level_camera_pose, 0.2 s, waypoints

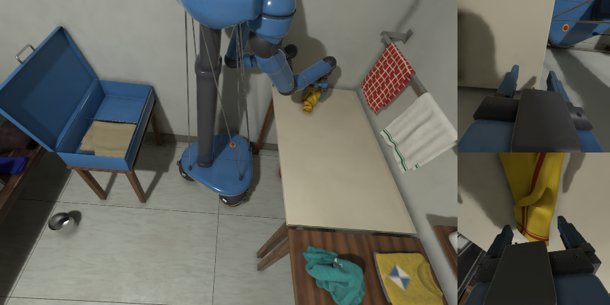R 598 877 1082, -1 100 0, 94 1 -35, 94. L 407 881 1170, 0 100 0, -99 0 13, 60. Base. Camera 1215, 8 81 58, 99 -10 0
R649719520499600500594501465094 L602720543500600500401500513060 B500500500

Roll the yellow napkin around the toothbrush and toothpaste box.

R650725520
